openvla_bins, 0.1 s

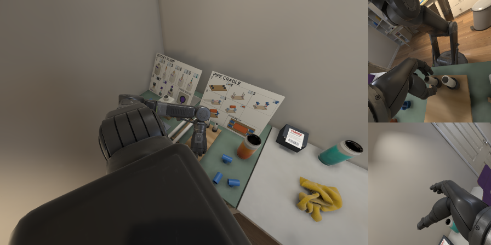R 525 72 61, 23 -76 61, 96 8 -26, 96, tips 15 -12 123, 21 106 124, 4 106 125, -13 107 122, -28 104 102. L 53 161 676, 0 65 76, 13 -76 64, 35, tips 15 -22 124, 24 -72 126, 6 -72 125, -10 -39 64, -21 -38 58. Base. Head 61 51. Camera 694, 0 -63 -78

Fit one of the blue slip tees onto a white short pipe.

128 128 128 128 128 128 255 128 128 128 128 128 128 128 128 128 128 128 128 128 128 128 128 126 125 128 128 128 92 128 128 128 128 128 128 128 128 128 128 127 129 128 127 129 128 128 128 128 128
